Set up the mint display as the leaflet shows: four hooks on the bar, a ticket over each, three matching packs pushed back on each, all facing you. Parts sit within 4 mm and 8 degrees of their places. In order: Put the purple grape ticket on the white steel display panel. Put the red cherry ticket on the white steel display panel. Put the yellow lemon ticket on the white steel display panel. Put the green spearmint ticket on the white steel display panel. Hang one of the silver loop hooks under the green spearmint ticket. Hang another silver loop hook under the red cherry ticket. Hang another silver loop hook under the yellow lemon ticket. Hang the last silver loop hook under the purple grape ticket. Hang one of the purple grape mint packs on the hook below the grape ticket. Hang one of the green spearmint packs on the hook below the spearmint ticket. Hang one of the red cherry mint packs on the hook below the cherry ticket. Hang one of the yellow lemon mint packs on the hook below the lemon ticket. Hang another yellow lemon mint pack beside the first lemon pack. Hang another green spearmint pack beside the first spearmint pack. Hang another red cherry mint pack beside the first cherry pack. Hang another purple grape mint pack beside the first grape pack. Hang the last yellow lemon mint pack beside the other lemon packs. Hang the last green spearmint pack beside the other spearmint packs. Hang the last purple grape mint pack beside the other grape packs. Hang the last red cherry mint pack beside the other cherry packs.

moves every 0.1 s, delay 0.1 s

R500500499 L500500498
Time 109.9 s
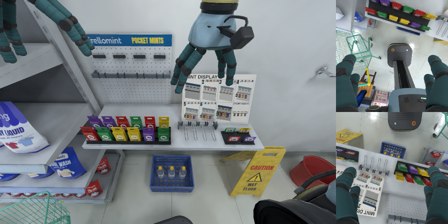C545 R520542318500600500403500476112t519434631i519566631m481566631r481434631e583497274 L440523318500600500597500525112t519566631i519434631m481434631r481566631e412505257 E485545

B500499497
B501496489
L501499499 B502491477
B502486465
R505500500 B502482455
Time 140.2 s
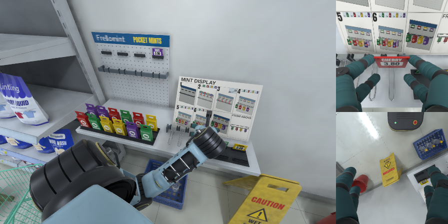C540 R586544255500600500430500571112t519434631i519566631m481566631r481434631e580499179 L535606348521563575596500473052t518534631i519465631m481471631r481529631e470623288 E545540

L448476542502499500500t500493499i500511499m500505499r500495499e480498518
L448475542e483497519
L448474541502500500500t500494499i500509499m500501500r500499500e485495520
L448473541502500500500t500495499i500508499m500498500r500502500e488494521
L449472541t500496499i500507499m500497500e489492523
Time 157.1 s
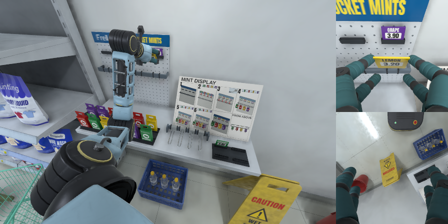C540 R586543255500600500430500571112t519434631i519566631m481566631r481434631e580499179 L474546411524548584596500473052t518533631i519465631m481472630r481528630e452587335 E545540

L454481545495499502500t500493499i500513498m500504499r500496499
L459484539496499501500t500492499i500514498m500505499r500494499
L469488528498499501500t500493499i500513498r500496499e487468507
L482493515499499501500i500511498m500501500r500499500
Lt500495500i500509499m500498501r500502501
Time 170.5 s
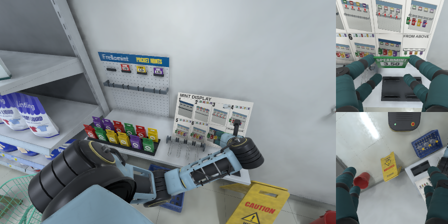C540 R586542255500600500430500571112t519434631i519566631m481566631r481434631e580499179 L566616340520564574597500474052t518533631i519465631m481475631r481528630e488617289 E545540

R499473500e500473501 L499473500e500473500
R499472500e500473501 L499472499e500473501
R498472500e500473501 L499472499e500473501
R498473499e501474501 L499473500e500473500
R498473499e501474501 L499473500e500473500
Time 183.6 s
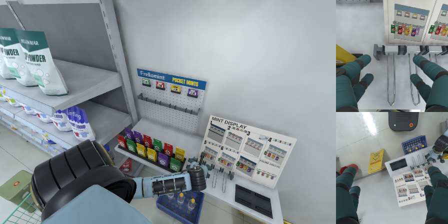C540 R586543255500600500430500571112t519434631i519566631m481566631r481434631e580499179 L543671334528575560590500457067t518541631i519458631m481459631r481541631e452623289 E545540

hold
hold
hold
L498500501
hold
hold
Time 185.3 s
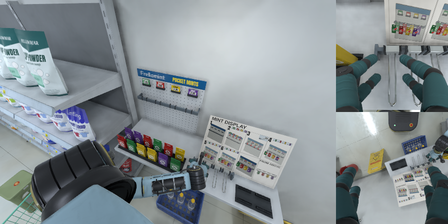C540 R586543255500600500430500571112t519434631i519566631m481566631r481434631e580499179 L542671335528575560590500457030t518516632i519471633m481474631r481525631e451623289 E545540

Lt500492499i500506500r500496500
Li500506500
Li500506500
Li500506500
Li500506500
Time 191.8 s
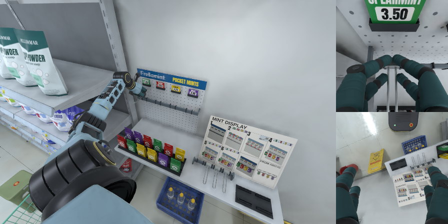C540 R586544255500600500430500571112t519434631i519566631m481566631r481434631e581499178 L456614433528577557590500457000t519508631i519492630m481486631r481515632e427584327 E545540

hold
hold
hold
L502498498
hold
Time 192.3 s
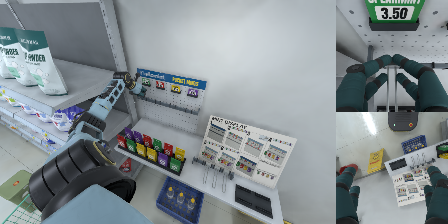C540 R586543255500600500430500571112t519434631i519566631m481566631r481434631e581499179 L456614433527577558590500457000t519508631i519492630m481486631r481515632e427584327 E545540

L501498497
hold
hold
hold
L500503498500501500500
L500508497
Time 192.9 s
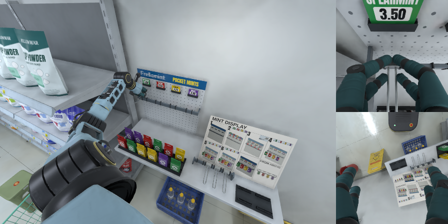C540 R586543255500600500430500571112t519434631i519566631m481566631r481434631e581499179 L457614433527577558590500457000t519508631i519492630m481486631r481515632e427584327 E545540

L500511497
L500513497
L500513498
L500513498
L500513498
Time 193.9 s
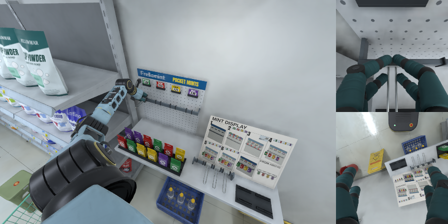C540 R586543255500600500430500571112t519434631i519566631m481566631r481434631e581499179 L457623433528577557590500456000t519508631i519492630m481486631r481515632e429588325 E545540

hold
hold
L499499498
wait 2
Lt499500500i500500501m500495500r500506500
Lt498500500m500496499r500505500
Lm500496499r500504499
Lt498499500m500495500r500504500
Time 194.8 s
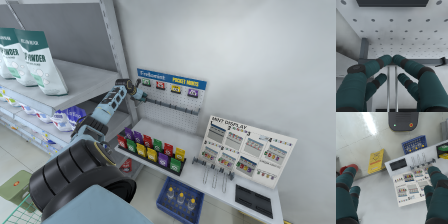C540 R586543255500600500430500571112t519434631i519566631m481566631r481434631e581499179 L456623433528577557590500456000t518508631i519492631m481482631r481519632e429588326 E545540

Lm500497501r500501500
Lt500499500
Lt501500500
Lt502501500r500499500
Lt502501500
Lt502502500
Lt501501500
Lt499500500i500499500
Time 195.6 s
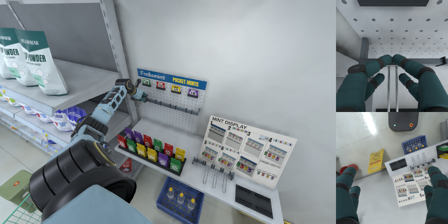C540 R586543255500600500430500571112t519434631i519566631m481566631r481434631e581499179 L456623433528577557590500456001t520509631i519492631m481479632r481520632e429588326 E545540

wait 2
L498486494502500499500i500499500
L496474487503499498500t499499500
L496463474t500499500
L501462461r500501499
L514472451i500501500m500500499
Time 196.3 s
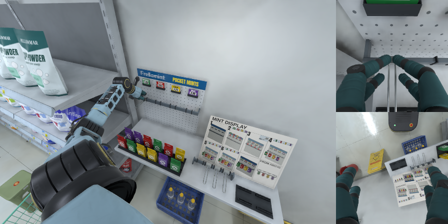C540 R586543255500600500430500571112t519434631i519566631m481566631r481434631e581499178 L455615428528575560590500457000t518508631i519491631m481479632r481520632e422589320 E545540

L529486446
L541498445e492520474
L546504445e495518476
L548508445e497517479
L548510445e500516481
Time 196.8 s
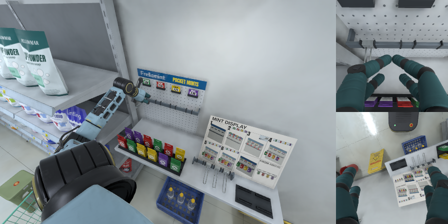C540 R586544255500600500430500571112t519434631i519566631m481566631r481434631e581499179 L469611406528575560591501458000t519508631i519492631m481479631r481521631e418597309 E545540

L549513446e502515484
L549515447e504514487
L549519448e506513489
L549521449e509513492
L549523451e512514494
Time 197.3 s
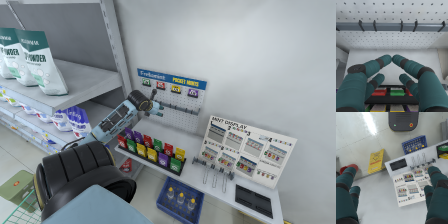C540 R586543255500600500430500571112t519434631i519566631m481566631r481434631e581499179 L489617385528575560591500458000t519508631i519492631m481479631r481521631e420603304 E545540

L549525452e515515496
L549528453e519517496
L548530454e523519495
L548532456e526521493
L547534457e529522490
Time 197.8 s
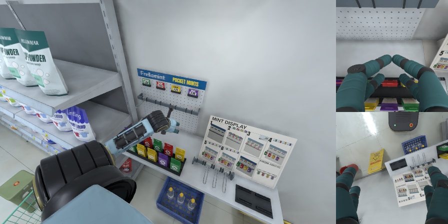C540 R586543255500600500430500571112t519434631i519566631m481566631r481434631e581499179 L509629365528575560591500458000t519508631i519492631m481479631r481521631e428610302 E545540

L546536458e532522487
L546537459e533521485
L546539460e534519483
L545540462e535518482
L545542463e536516481
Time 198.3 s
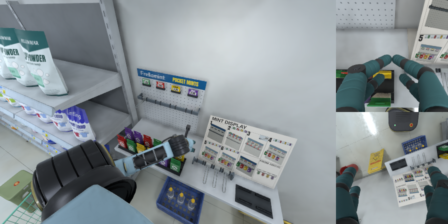C540 R586543255500600500430500571112t519434631i519566631m481566631r481434631e580499179 L529645349528575560591500458000t519508631i519492631m481479631r481521631e442619295 E545540

L544544465e536514481
L543545465e537511481
L542545466e537508482
L538541470e535506484
L531534475e530503487
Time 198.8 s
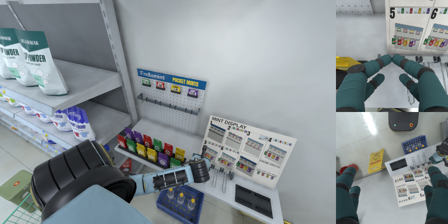C540 R586543255500600500430500571112t519434631i519566631m481566631r481434631e580499179 L547663334528575560591500458000t519508631i519492631m481479631r481521631e458624288 E545540

L520522484e520502492
L509511491e509500496
hold
hold
L498500500500500500500
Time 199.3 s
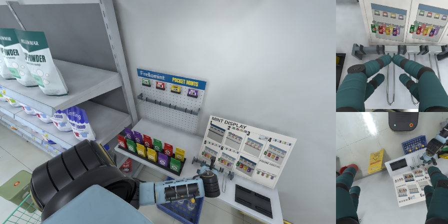C540 R586544255500600500430500571112t519434631i519566631m481566631r481434631e580499179 L554671329528575560590500457000t519508631i519492631m481479631r481521631e463624285 E545540

hold
hold
L503504508
L506508516
L508511522
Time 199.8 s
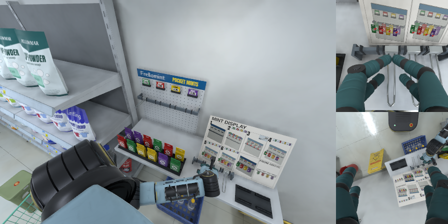C540 R586544255500600500430500571112t519434631i519566631m481566631r481434631e580499180 L555672331528575560590500457000t519508631i519492631m481479631r481521631e464624286 E545540

L508513521
L506514516
L503513510
L500509505
hold
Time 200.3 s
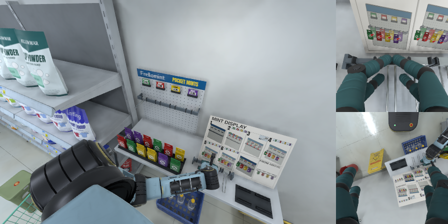C540 R586544255500600500430500571112t519434631i519566631m481566631r481434631e580499179 L557678338528575560590500457000t519508631i519492631m481479631r481521631e468623288 E545540

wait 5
L499500501
hold
Lt500501500
hold
hold
Lt499501500i500499501m500504501r500495501
hold
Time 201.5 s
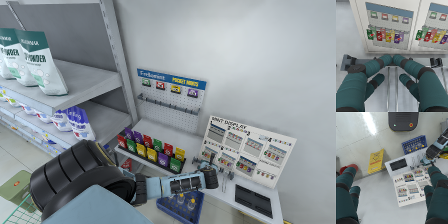C540 R586544255500600500430500571112t519434631i519566631m481566631r481434631e580499179 L558678338528575560590500457000t519508631i519492631m481479631r481521631e468623289 E545540

Lm500505500r500495500
Lt500500501m500506500r500494500
Li500499500r500492498
Lt501500501r500492498
Li500500499r500496499
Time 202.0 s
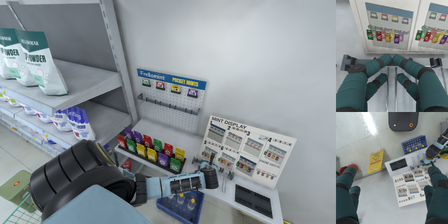C540 R586544255500600500430500571112t519434631i519566631m481566631r481434631e580499180 L558678338528575560590500457000t519508632i519491631m481484632r481515632e468623289 E545540

Lt500500499m500506498r500494498
Lm500509497r500492497
Lt500501498m500510496r500490496
hold
Lt500501500i500500501
Lt500500501
hold
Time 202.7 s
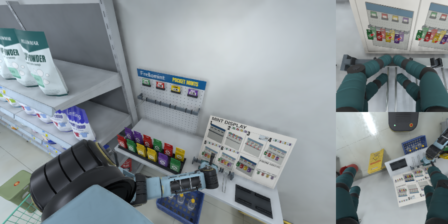C540 R586544255500600500430500571112t519434631i519566631m481566631r481434631e580499179 L558678338528575560590500457000t519509630i519492631m481486632r481515632e468623289 E545540

L499496500
L499491500
L499485500m500502499r500497499
L499481499m500504499r500494498e497500504
L499478499m500506499r500492498e497500505
L499473499m500508498r500491497e498499505
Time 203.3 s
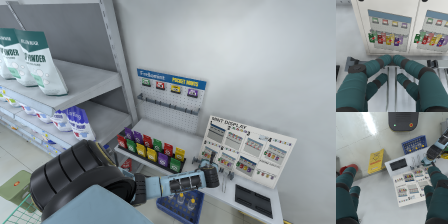C540 R586544255500600500430500571112t519434631i519566631m481566631r481434631e580499179 L557673338528575560590500457001t519508631i519492632m481485632r481516632e467623289 E545540

L495465503r500490496e495499505
L489458508m500503499r500497499e491499507
L478455516m500498500r500503501e483498511
L467457524m500496501r500505502e474497515
L458461531e468494517
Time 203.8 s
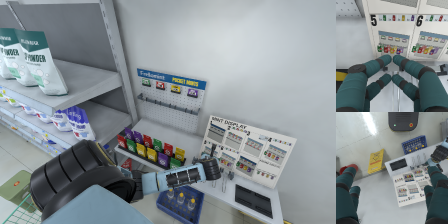C540 R586544255500600500430500571112t519434631i519566631m481566631r481434631e580499179 L553658341529575560590500457001t519508631i519492632m481491630r481509630e461622293 E545540

L453464535e466492518
L452465536e466490518
L453466537500500501500e467488519
L453467538e468486519
L454467539e470485518
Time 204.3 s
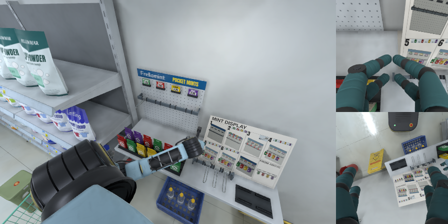C540 R586543255500600500430500571112t519434631i519566631m481566631r481434631e580499179 L535643356529575559590500457001t519508631i519492632m481488631r481512631e447618300 E545540

L454468540e471483517
L454469541e473482517
L454471542499499501500e475481516
L455471543e478481515
L456472544e481482514
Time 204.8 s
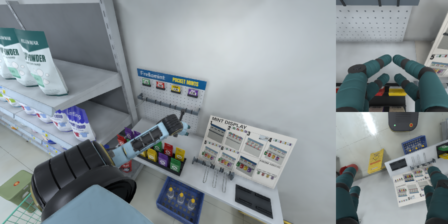C540 R586543255500600500430500571112t519434631i519566631m481566631r481434631e581499179 L516630373528576559590500457001t519508631i519492632m481488631r481512631e435611307 E545540

L456473545e483482514
L457475546500500500500e486482514
L457476547e489482515
L458477548e492481516
L458477549e495481518
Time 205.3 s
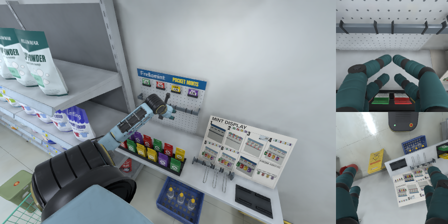C540 R586544255500600500430500571112t519434631i519566631m481566631r481434631e581499179 L498620393528577558590500457001t519508631i519492632m481488631r481512631e429603313 E545540

L459478549e497480520
L459480550
L467485548
L480495544
L492502533500500501500
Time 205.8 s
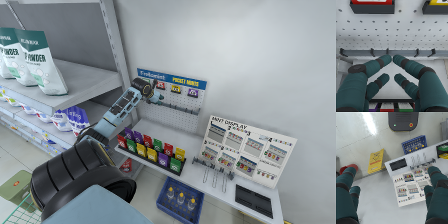C540 R586543255500600500430500571112t519434631i519566631m481566631r481434631e581499179 L482612414528577558590499457001t519508631i519492632m481488631r481512631e430595322 E545540

hold
L500501506
hold
hold
hold
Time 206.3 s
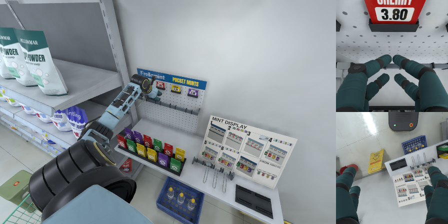C540 R586543255500600500430500571112t519434631i519566631m481566631r481434631e580499179 L481613421528577557590500457001t519508631i519492632m481488631r481512631e432593324 E545540

hold
hold
L501499498
L502499498
hold
